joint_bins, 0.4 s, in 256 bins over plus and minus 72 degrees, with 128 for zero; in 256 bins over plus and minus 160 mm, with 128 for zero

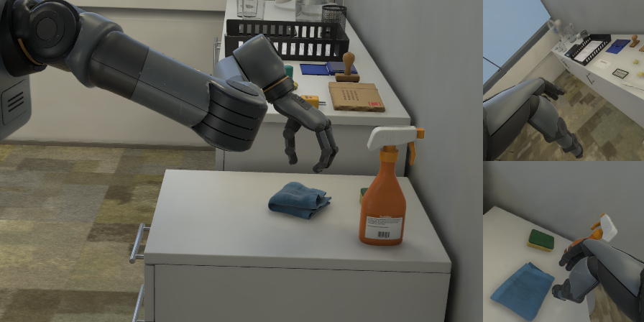R joints -23 70 11 117 36 -104 114, 366 -589 119, 0 0 -100, -21 -98 0, 41, tips 17 18 123, 26 75 125, 6 76 124, -15 75 121. L joints 120 30 -71 54 -96 90 -131, 600 -89 500, 0 0 -100, -100 0 0, 96, tips 17 13 122, 29 -106 123, 6 -107 125, -18 -107 121. Torso joints 451. Camera -1107 -694 654, 93 15 -35, 17 -99 3

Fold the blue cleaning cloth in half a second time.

122 126 137 133 129 124 125 110 128 128 128 128 128 128 128 128 128 128 128 128 128 128 128 128 128 128 128 255 128 128 128 128 128 128 128 128 128 128 128 128 128
